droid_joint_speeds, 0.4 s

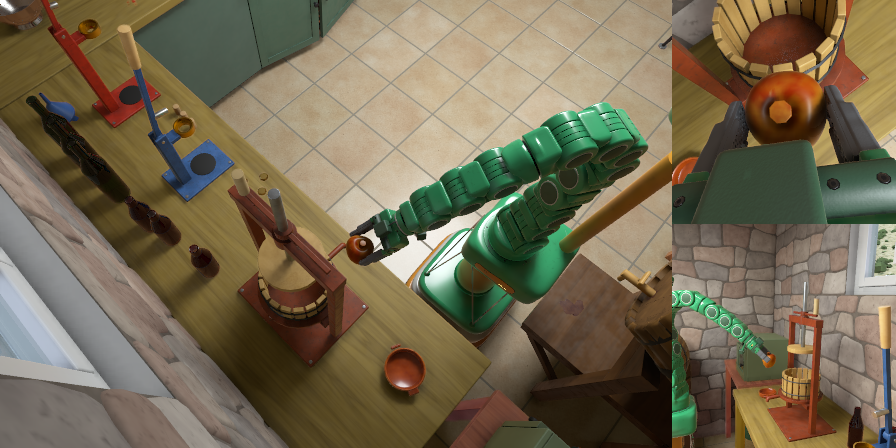R joints 31 -3 0 32 -2 5 1, 523 -285 1200, 65 -39 -65, -52 -86 0, 70. Camera 865 -58 2294, -29 -27 -92, -67 74 0

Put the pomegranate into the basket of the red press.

[0.01, 0.07, -0.01, -0.02, 0.00, -0.11, 0.00, 0.32]
